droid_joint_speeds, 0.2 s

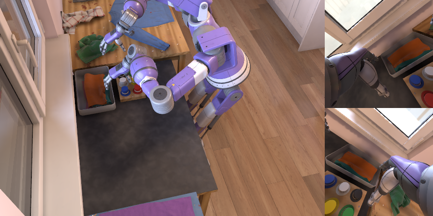R joints 93 63 -75 129 47 -78 68, 473 -199 190, 0 0 -100, 100 -2 0, 96, tips 15 -12 123, 21 105 124, 4 106 125, -12 107 121. L joints 99 34 -82 121 42 -91 82, 481 41 189, 1 0 -100, -100 2 -1, 96, tips 15 12 123, 21 -106 124, 4 -106 125, -13 -107 121. Torso joints 455. Base. Camera 513 1193 1392, -14 -61 -78, -97 22 -1

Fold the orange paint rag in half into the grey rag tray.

[-0.02, 0.19, 0.07, 0.37, 0.04, -0.13, 0.13, 0.00, 0.000, 0.000, 0.000, 0.000, 0.000, 0.000, 0.000, 0.000, 0.000, 0.000, 0.000, 0.000, -0.02, 0.29, 0.08, 0.49, 0.06, -0.17, 0.11, 0.00, 0.000, 0.000, 0.000, 0.000, 0.000, 0.000, 0.000, 0.000, 0.000, 0.000, 0.000, 0.000, 0.000, 0.000, 0.000, 0.00]
